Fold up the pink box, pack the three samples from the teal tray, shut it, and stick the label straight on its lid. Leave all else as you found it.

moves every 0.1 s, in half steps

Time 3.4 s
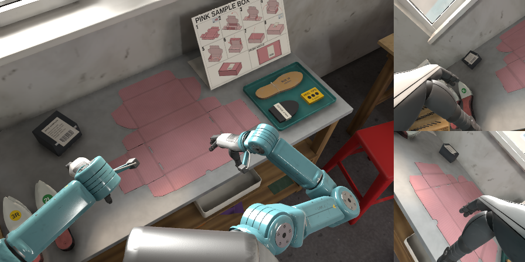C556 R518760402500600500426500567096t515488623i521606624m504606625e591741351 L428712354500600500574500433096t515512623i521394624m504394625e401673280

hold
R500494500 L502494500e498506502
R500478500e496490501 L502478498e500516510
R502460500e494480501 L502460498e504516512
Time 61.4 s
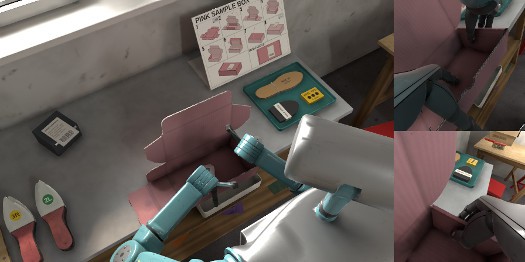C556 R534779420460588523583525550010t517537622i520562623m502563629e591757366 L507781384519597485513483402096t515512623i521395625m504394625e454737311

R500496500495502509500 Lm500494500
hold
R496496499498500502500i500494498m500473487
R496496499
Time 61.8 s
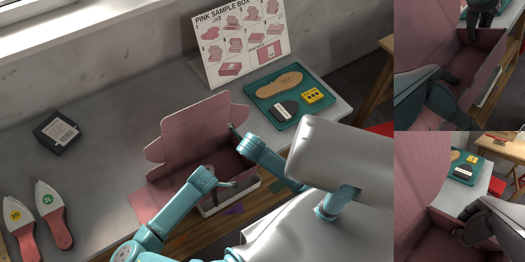C556 R534778420458588523583527549006t518539622i520559622m505562630e592757365 L507781384519597485513483402096t515512623i521395625m503393625e454737311

Lm501495501
Rt503522489i500495498
L503520493489502498500
R495502497503500495500e499498506
R495506497508500487500 Lm501495500
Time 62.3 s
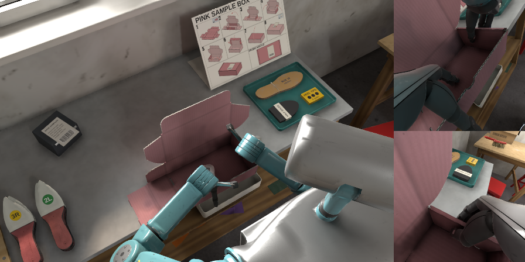C556 R534779420461589525584523550006t518539622i520559622m504561630e592757366 L507781384519597485513483402096t515512623i521395625m504393626e454736311

R497512496511500480500
R497516496513500478500 Lm502495500
R497520496510500476500
R497524496510502476500
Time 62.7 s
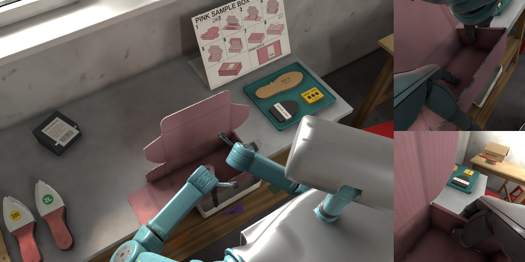C556 R534779420473591533585507551004t520540622i520559622m504559629e589756367 L507781384519597485513483402096t515512623i521395625m504393625e454736311

R500526498507502483500 Lm501496500
Rt499522490m501479489
Lm501497501
Lm501498501
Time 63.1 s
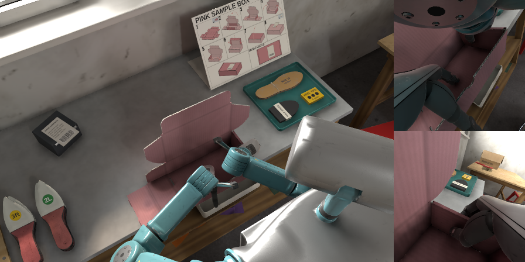C556 R534780420480590538586498551003t520541621i520560622m507558629e588756368 L507781384519597485513483402096t515512623i521395625m504392625e454736311

hold
hold
R499502504500500500500 Lm501498501
hold
Lm501498501
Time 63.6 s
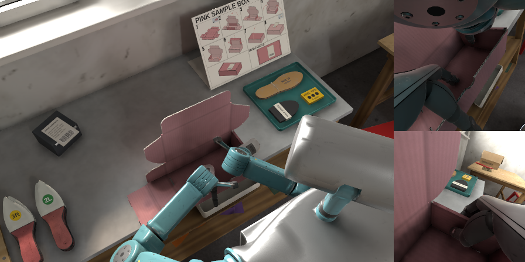C556 R534780420480590538586498551004t520540622i520560622m507558629e588756368 L507781384519597485513483402096t515512623i521395625m504393625e454737311

L503520493
Lm501498501
R498502502500500500500
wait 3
Rt499515494i500496499m498486494 Lt500496501i500504501m500504501
Rt500503499i500499500m499497499 Lt500491501i500510501m500510500
Rt500499500i500501500m501501500 Lt500489501i500511500m500512500
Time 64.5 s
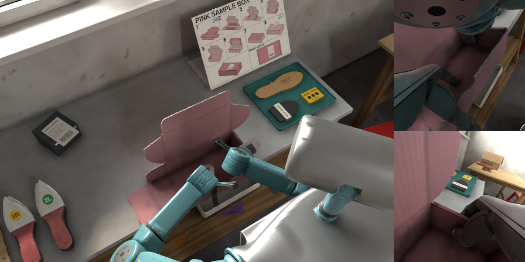C556 R533779420480590538586497552004t520540622i520560623m505559629e588756368 L507781384519597485513482402096t515508624i521400626m504394624e454736311

Rt500499500i500501500m501501500 Lt500487500m500514501
Rt500498500i500502500m501502499 Lt500488500i500508499m500516502
Rt500498500i500503500m501502499 Lt500488500i500511500m500516502
Rt499492501i500509501m501509499 Lt500493500i500512500m500515502
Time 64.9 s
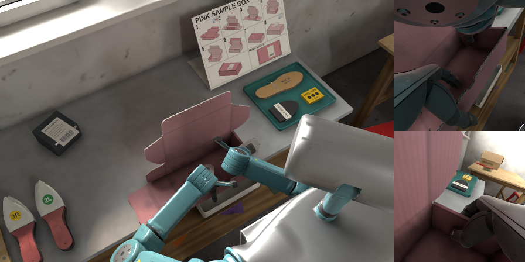C556 R533780420480590538586498551010t519537622i520562623m507561629e588756368 L507782385519597484512482402071t515494624i521412625m505402624e454736312

Rt497482501i500516502m500513498 Lt500493500i500505500m499514501
Rt497479502i500522503m499516499 Lt500495500i500504500m499513501
Rt497478501i500523502m498515498 Lm499513501
Rt498480501i500519501m499516499 Lt500494500i500506500m500501501
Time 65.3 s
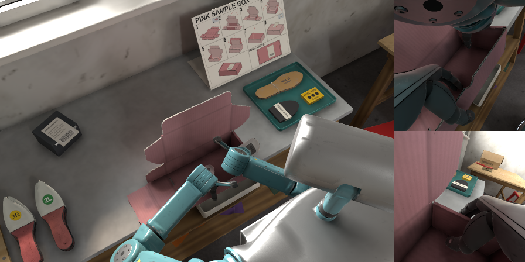C556 R533780420480590538586498551043t517520624i521581625m506575627e588756368 L507782384519597483512481403056t515487624i521419625m505413624e454736312

Rt499480501i500517500m498517499 Lt501482498i500513499m500502501
Rt500485500m499515499 Lt502472494i500518497m500505500
Ri500507499 Lt501479495i500513497m500504500
Ri500501499 Lt500488497i500508498m500509500
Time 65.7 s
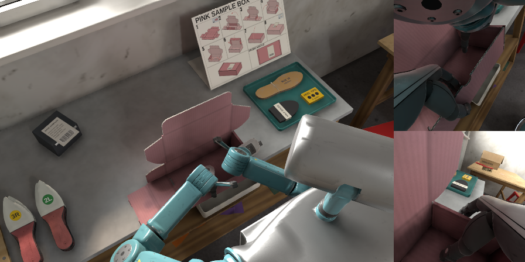C556 R533780420480590538586498551086t515498625i521602626m505595626e588756368 L507782383519596482512480403029t516471622i521436623m505418624e454737312

Ri500498500 Lt500495500i500501501
R500502500i500500499 Lt500499501i500498502m499503502
R502506500496500499500i500500499 Lt499502501i500495502
R504508499494502499500i501503498 L499502496t499503501i500495501m499497502
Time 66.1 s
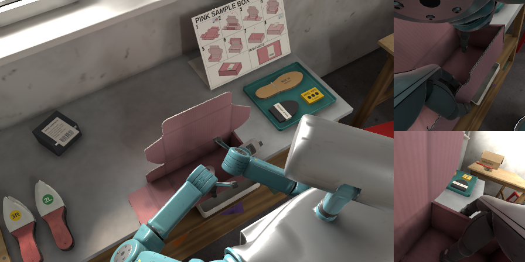C556 R534780420480591537586498551085t516497624i521596627m505597626e588756368 L508783383520596482512479403027t516472623i521436624m504424624e454737312

R502502500i501503498e494502491 L500490486t499504500
R502486498500496500500i501504498e495504483 L500478478t499505501i500497501m500498501
R505460491500486500500i500504498e502508477 L499470478t499507500i500493500m500503500
R510442486500478500500i500504498e510508476 L493472481502498498500t500510501i500489501m500499500
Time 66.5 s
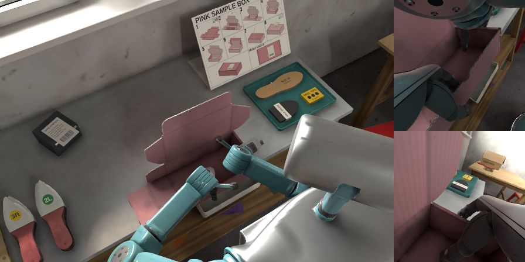C556 R534777419479591535584499555084t516497624i521595627m505597626e588757365 L507779380520596481512478403036t515477624i521431625m504422625e452736310

R510454488500480500500i500504498e509506482 L490486487i500490500
R505478495i500504498 L493496495502498498500t500506500
Ri500504498
Ri500505498
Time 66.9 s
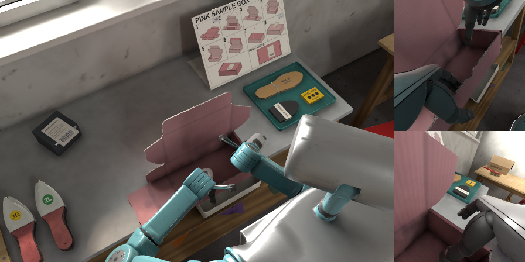C556 R536771418476591533579499562084t516497624i521595627m505597626e589757362 L506777378521596483513479403049t515485624i521421625m504421625e451735308

R502492498500496500500i500505498 L495500497
R505474493500488500500e505502491 L487498492504498497500
R511460490500482500500e508504487 L476498490507494495500
R515448490500476500500e508506489 L469500485507492493500
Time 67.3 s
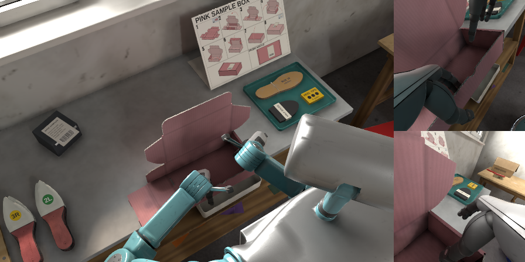C556 R536766417473591531574499568084t516497624i521595627m505597626e590758361 L504776377524596485515482403050t515486624i521421625m504421625e449734304

R513454490507464495500e528508496 L465502483507492493500
R507474493518444487500 L467502483507494493500
R501492494529430479500 L467500483507492493500
R501498494533424479500 L467502483505492493500
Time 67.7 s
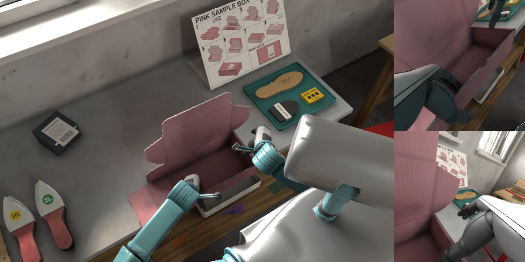C556 R538759415470590530543484589084t516497624i521596627m505597626e602759362 L497777374529595492519486403050t515486624i521421625m504421625e444733294

R499498494529422479500e619484546 L465502483505492493500
R495498497525420480500 L465502483507494493500
R491500497517420481500 L467502483505494495500
R484502499503418481500i501504498e582444582 L467502483505494495500
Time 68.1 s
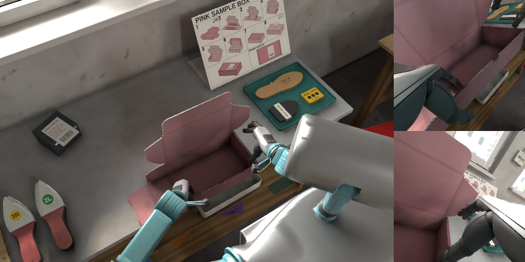C556 R537759414466590529485465592084t516497624i521596627m505597626e625754373 L489777370534594497523489403050t515486624i521421625m504421625e441729285

R476502500491418481500i501504498e560430596 L469502483
R472502502487418480500i501504498 L469504483502498498500
R472502502487416480500i500504498 L467504485
R474502500487416480500i500504498 L467506485
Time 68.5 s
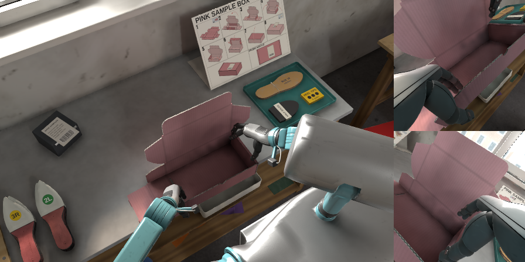C556 R532760413470595506436475573084t516497624i521595627m505597626e634739392 L484777367536593499525490404050t515486624i521421625m504421625e439725278

R469502499493418481500i500504498 L468506487
R461508494507420483500i500504498 L468504487
R452514489518418487500i500504498 L472502490
R449518488522418488500i500504498 L485502494
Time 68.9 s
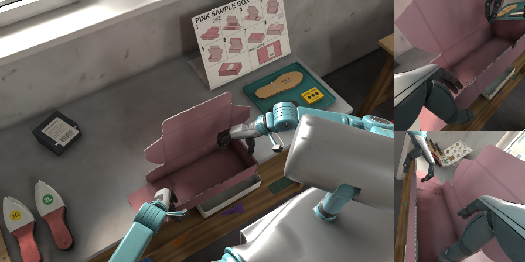C556 R525762410487599494402488515084t516497624i521595627m505597626e626729405 L476778364536593499525490404050t515486624i521421625m504421625e437721274

R451522488522420488500i500505498
R453528485520424489500i500505498
R456552491508438489500
R460592504488466490500
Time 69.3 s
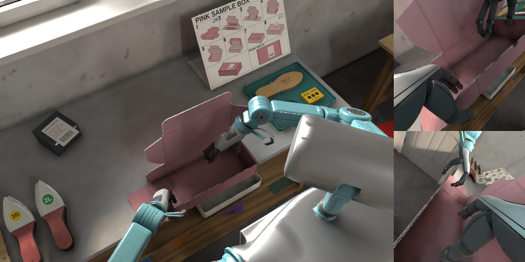C556 R515769408496600502407497462084t516497624i521595627m505597626e608727410 L476778364536593499525490404050t515486624i521421625m504421625e437721274

R471602511478490491500
R487570508487500494500
R496534503
R500520500
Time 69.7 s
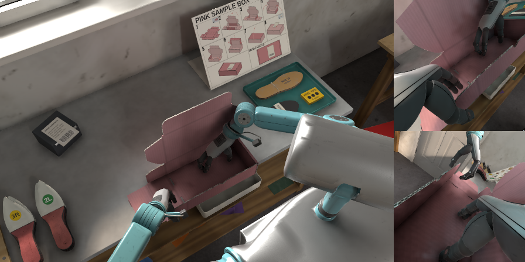C556 R511784409501600492409497458084t516497624i521596627m505596625e599731406 L476778364536593499525490404050t515486624i521421625m504421625e437721274

R502518500
Ri500504498
hold
hold
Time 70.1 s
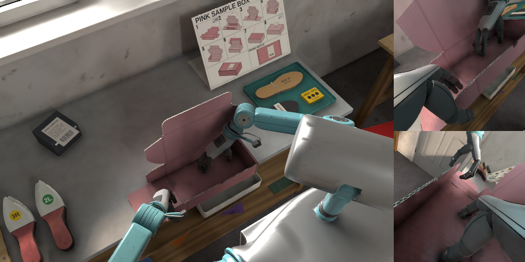C556 R511784409500600493409497458085t516495624i520595627m505595625e599731406 L476778364536593499525490404050t515486624i521421625m504421625e437721274

L482500529498500502500
L469500558496500503500
R504518501t499505501i501506498m499500500 L476500577495500505500
Rt500511501i500502499m499498500 L494500578495502507500
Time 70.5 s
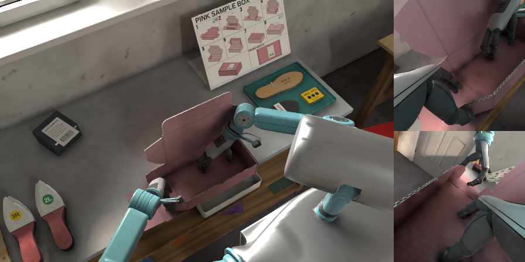C556 R511784409500600493409497458085t516495624i521596627m505595625e599731406 L472778376533594497525488404052t515487624i521421625m504421625e438724283

Rt500517502i500499501m499497501 L520502574493504507500
Rt500516502 L541502566491506508500t501498500e522518588
Rt500515502 L559502549489514510500t501497500e524512585
Rt500512501i500501500 L570504531488520512500
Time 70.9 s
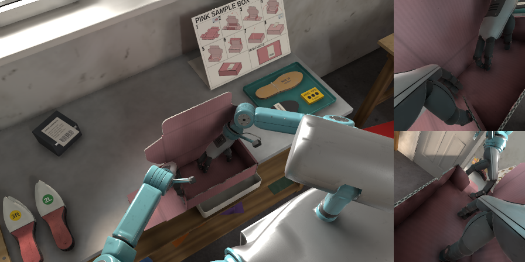C556 R511784409501600493409498458082t516498625i521594627m505596625e599731406 L481779387527595487518482403051t514487624i521421625m504421625e442728300

Ri500502500m499496500 L576506508485522510500
L574506492487520510500t502498500
L547502490493514505500
Ri500499500 L517502495t502499501
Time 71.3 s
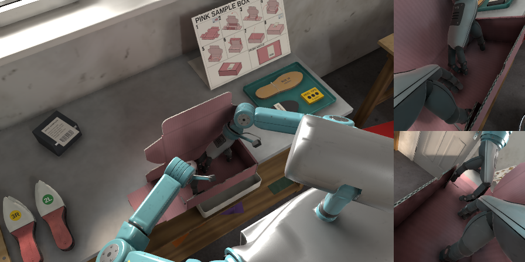C556 R511784409501600493409498458083t516498625i521596627m504596625e599731406 L493779386519596478508476403048t515484624i521421625m504421625e447730310

Lt502500501
hold
Rt499509501i500502500m500498501 Lt501501500
Rt499507501i500503500 L492500503500498500500t501502500
